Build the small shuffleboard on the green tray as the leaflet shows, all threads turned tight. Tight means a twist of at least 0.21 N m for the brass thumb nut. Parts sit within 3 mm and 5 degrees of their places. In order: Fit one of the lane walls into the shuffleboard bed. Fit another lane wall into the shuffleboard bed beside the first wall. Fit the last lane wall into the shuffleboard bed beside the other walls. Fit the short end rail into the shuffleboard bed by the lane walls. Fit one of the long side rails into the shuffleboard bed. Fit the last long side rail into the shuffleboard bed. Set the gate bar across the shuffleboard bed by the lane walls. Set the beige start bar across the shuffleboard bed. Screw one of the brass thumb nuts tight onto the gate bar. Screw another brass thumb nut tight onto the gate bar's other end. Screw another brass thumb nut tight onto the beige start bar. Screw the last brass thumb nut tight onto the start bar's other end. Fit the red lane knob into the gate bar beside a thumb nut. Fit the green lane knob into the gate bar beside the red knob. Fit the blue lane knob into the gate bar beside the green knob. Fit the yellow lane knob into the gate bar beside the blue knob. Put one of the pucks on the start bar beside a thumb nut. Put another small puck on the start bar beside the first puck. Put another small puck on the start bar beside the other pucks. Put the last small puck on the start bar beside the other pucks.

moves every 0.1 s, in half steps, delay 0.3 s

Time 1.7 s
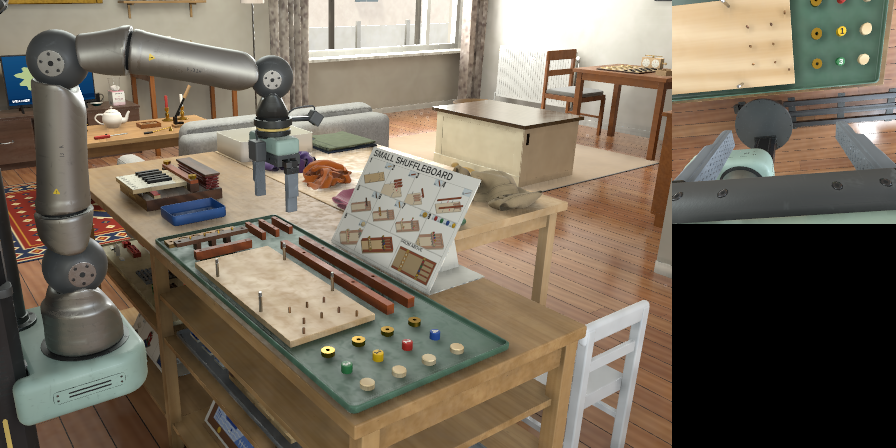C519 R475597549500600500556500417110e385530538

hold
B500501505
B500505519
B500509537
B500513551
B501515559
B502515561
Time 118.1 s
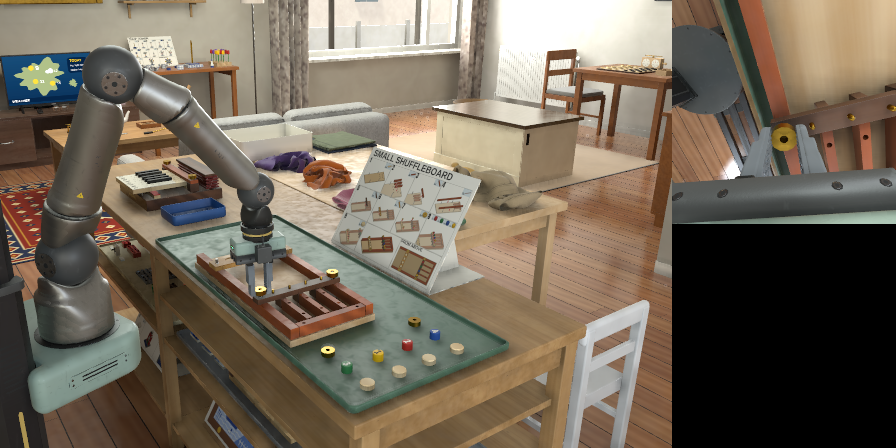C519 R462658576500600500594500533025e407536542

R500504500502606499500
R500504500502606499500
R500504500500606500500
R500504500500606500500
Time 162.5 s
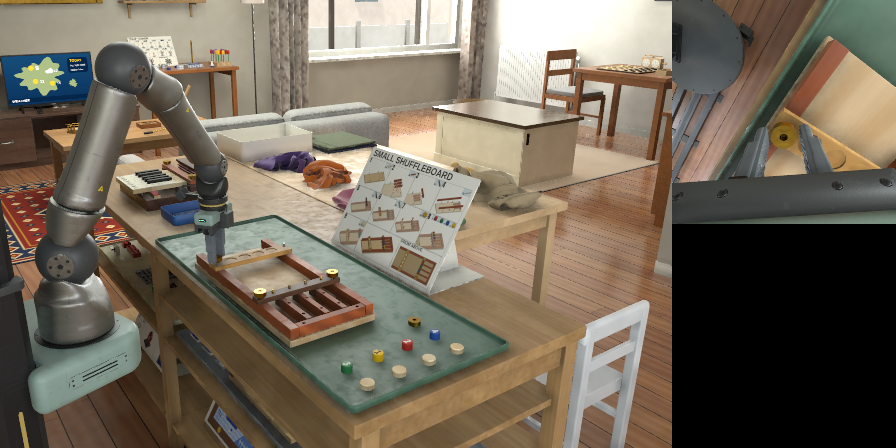C519 R431657623500600500520500598033e406537561

R500502500500400500500
R500502500501408502500
R500502500500442500500
hold
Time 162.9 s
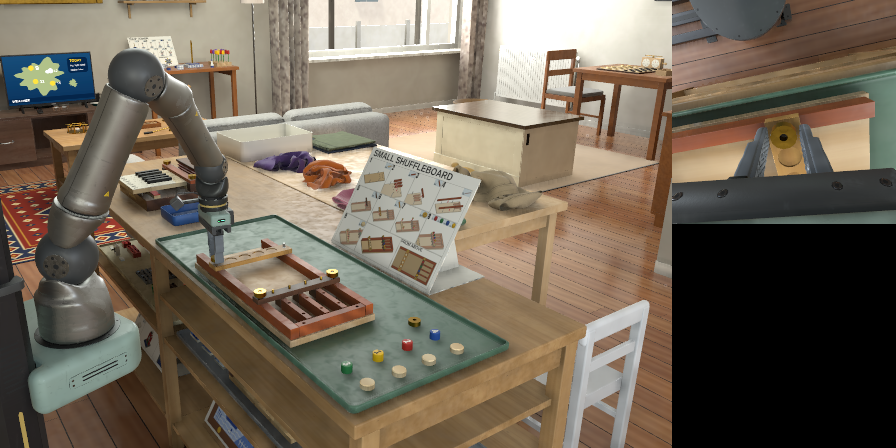C519 R431657623500600499445500583033e413539557

R498500501500498500500
hold
R500500500500500500467
hold
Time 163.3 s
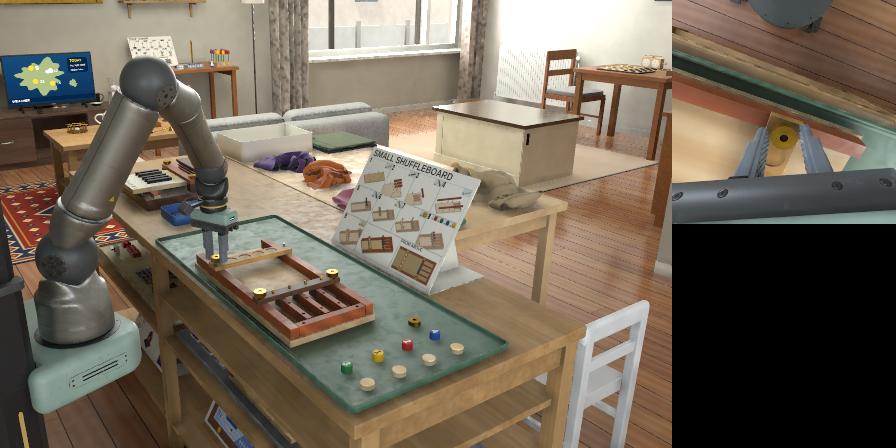C519 R431658623500600499414500551033e418542554

hold
hold
R500500500500508500500
R500500500500546500500
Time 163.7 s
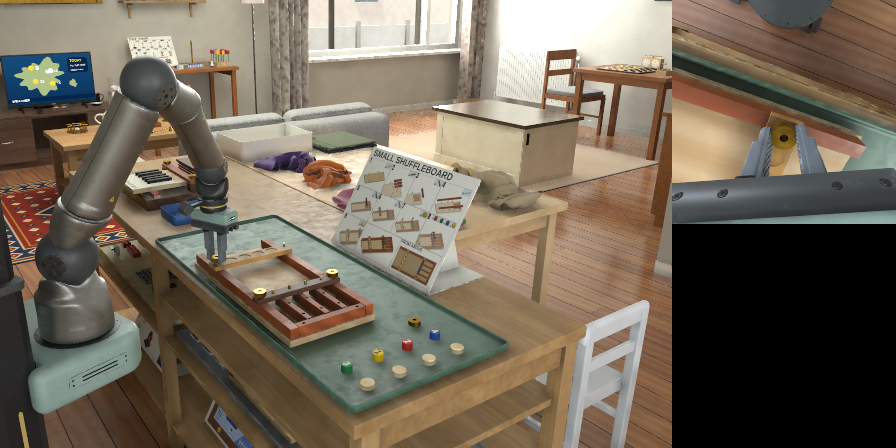C519 R431658623500600500414500551025e418542554

R500500500500586500500
R500500500500602500500
R500500500500602500500
R500500500500602500500
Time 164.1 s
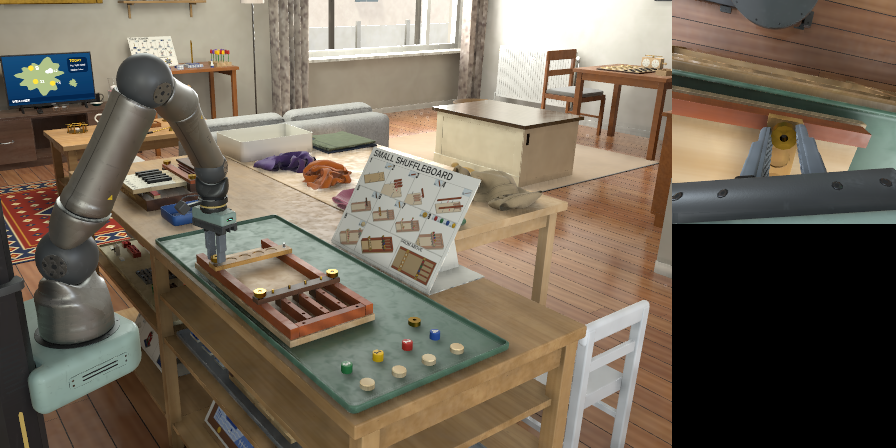C519 R431658623500600500429500571025e416541555

R500500500500604500500
R500500500500604500500
R500500500500604500500
R500500500500604500500
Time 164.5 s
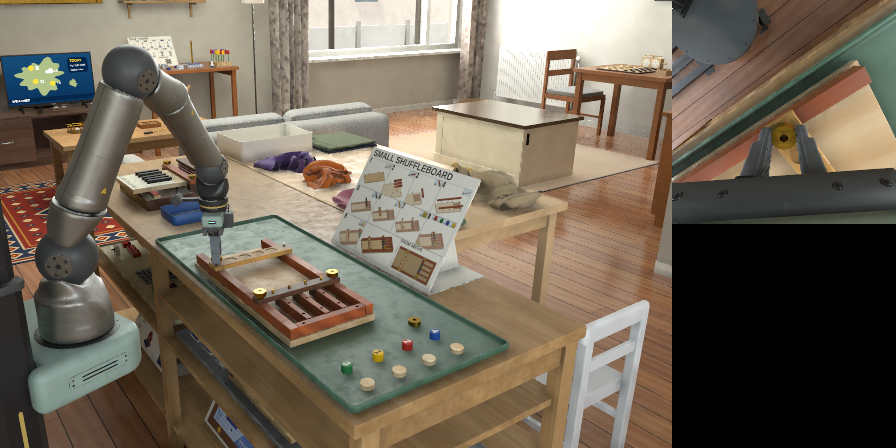C519 R431658622500600500502500600025e409537560

R500500500500604500500
R500500500500604500500
R500500500500604500500
R500500500500604500500
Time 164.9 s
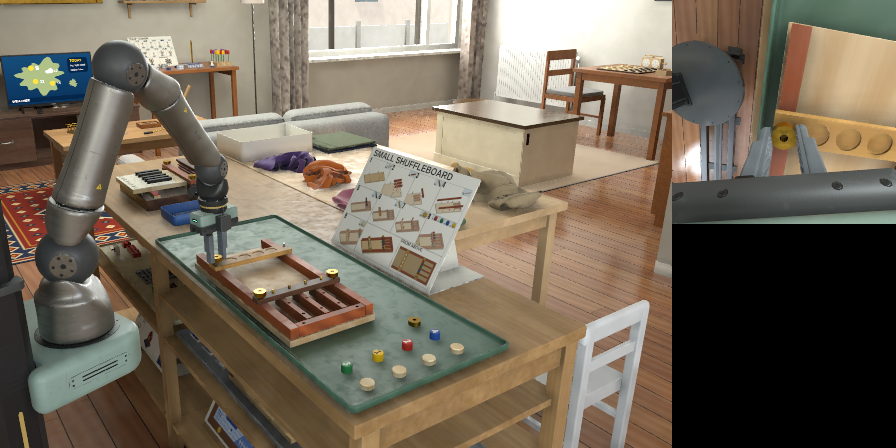C519 R431658622500600500574500568025e403536564

R500500500500604500500
R500500500500604500500
R501500502500604500500
R501500502500604500500
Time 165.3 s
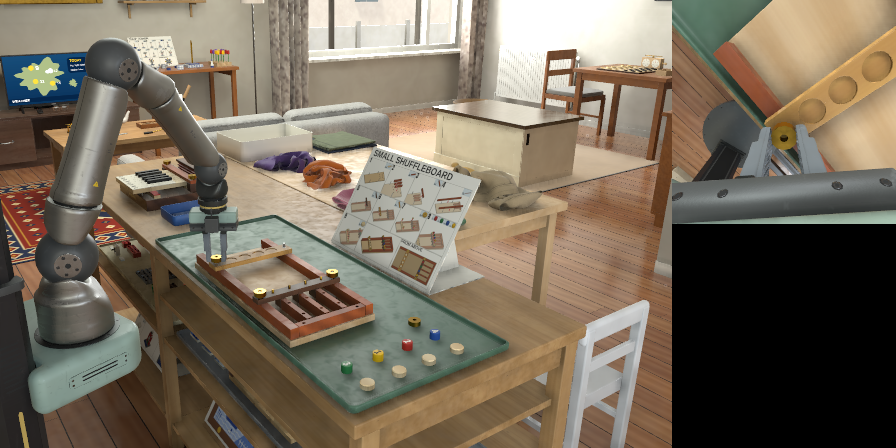C519 R431658622500600500600500493025e399535567

R501500502500604500500
R501500502500604500500e495500504
R501500502500604500500
R500500500500604500500
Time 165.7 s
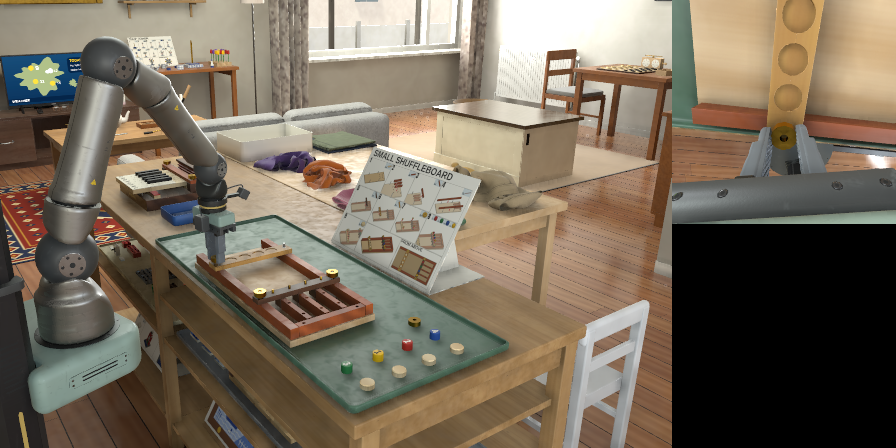C519 R431658622500600500564500423025e396535569

R500500500500604500500
R500500500500604500500
R500500500500604500500
R502500499500604500500
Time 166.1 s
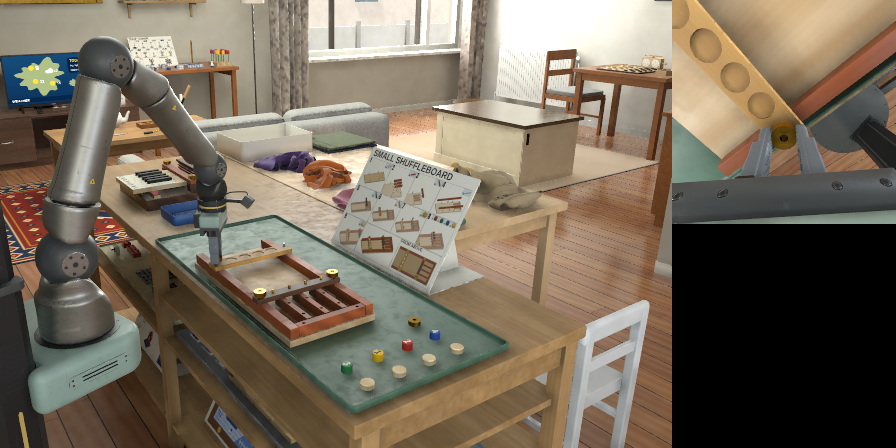C519 R431658623500600500489500401025e394535570

R500500500500604500500
R500500500500604500500
R500500500500604500500
R500500500500604500500
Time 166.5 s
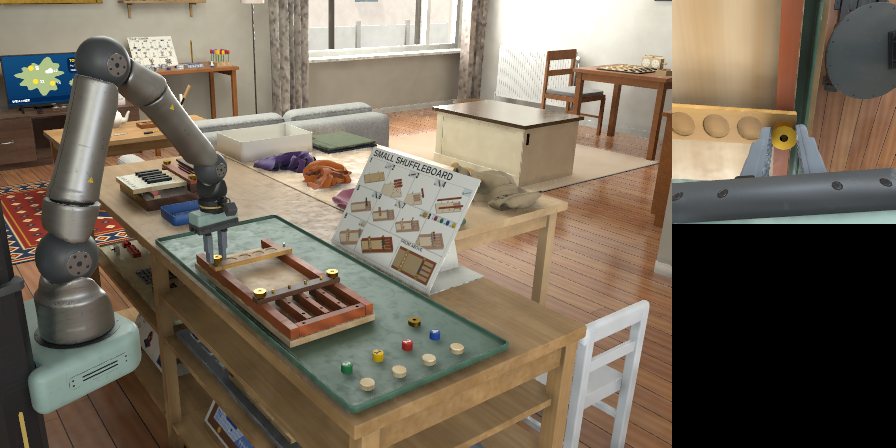C519 R431658623500600500420500439025e392534572

R500500500500598500500
R500500500500572500500
R500500500500542500500
R500500500500530500500
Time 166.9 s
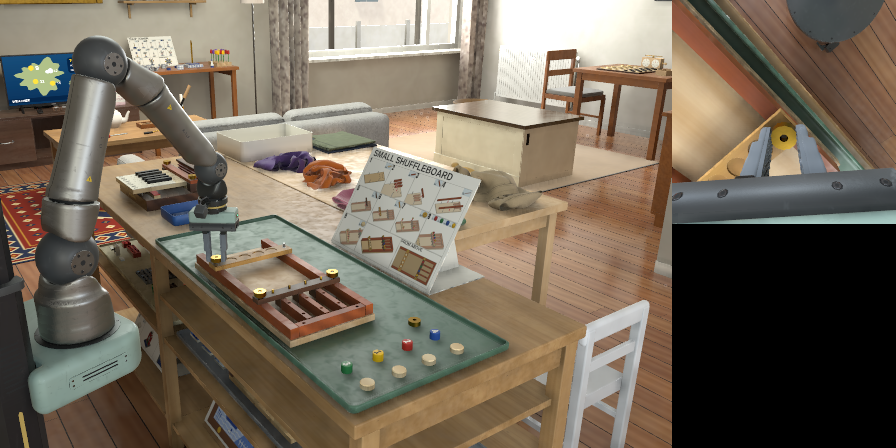C519 R431658623500600500401500515025e390534574

R500500500500528500500
R500500500500528500500
R499502498500526500500e483500515
R499502498500526500500e467502529
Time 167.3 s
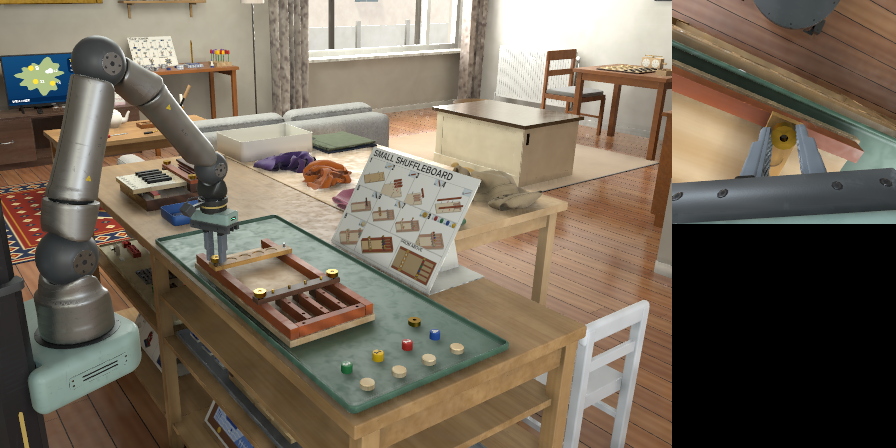C519 R431658623500600500412500548025e389535575

R500500500500520500500e470504527
R500500500500510500500
hold
hold
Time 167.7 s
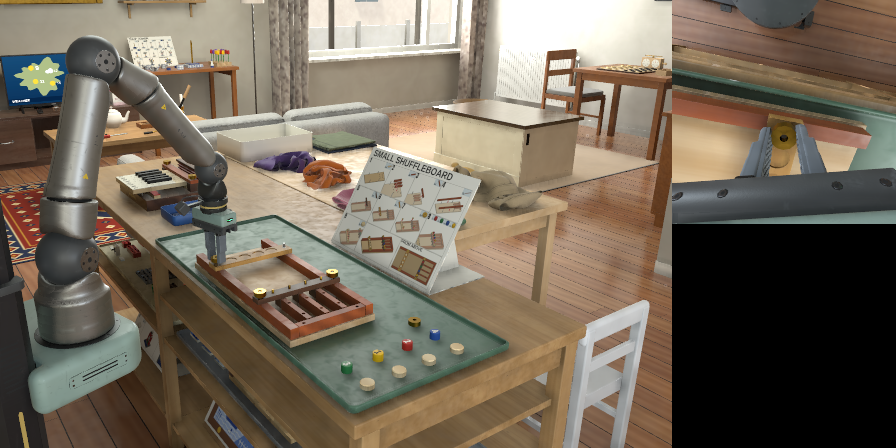C519 R431658623500600500424500564025e386535578

R500500500500500500510
R500500500500500500508
hold
hold
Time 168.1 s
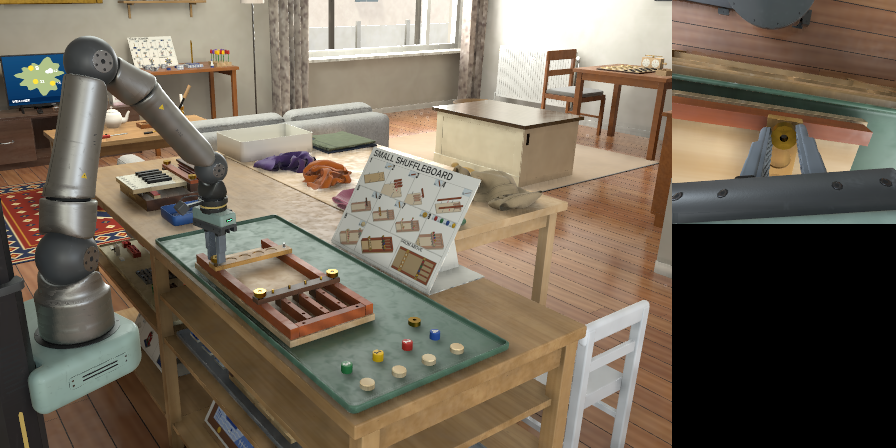C519 R431658623500600500425500566028e384535580

R500500500500476500500
R500500500500434500500
R500498500500408500500
R500498500500400500500
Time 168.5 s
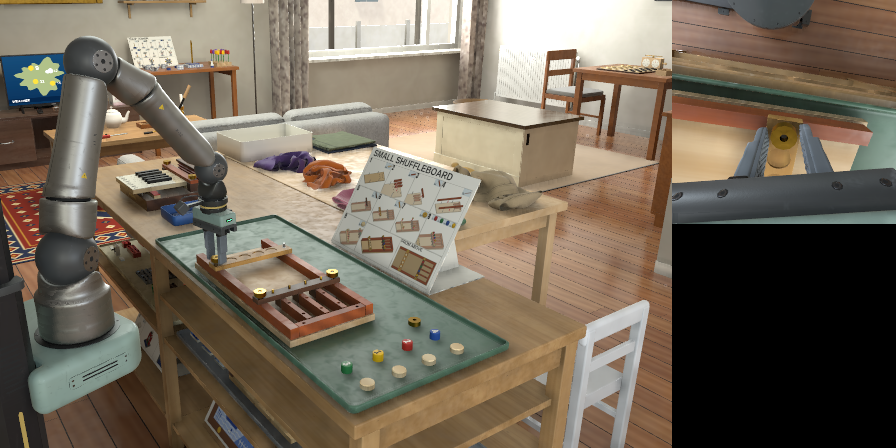C519 R431658623500600500424500564033e384535580

R500498500500398500500
R500498500500400500500
R500498500500400500500
R500498500500398500500
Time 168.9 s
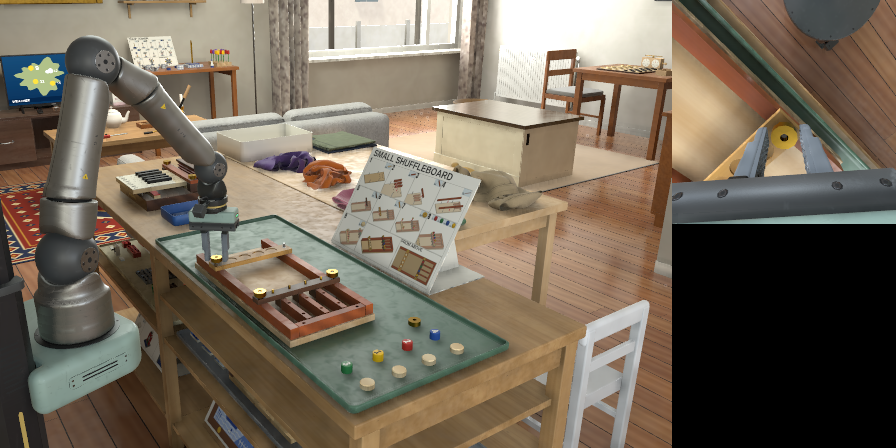C519 R431658623500600500400500500033e385535578

R500498500500398500500
R500498500500400500500
R500498500500400500500
R500498500500400500500
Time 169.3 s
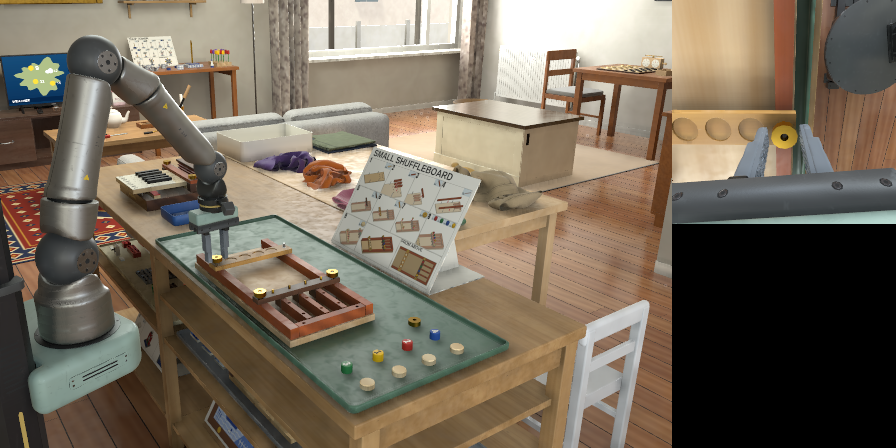C519 R431657623501600500429500429033e387534576

R500500500498398501500
R500500500498398501500
R500500500500400500500
R500500500500400500500
